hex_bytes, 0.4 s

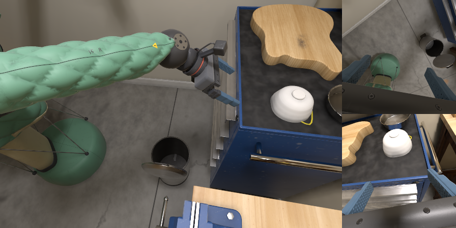R 145 411 354, 79 61 -5, -7 1 -100, 110. L -287 252 896, 0 100 0, 57 0 -82, 110. Camera 1466, -6 84 54, 100 7 0

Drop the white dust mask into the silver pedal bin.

AF384CBA97E77DD7FF0008028088028008007FF000
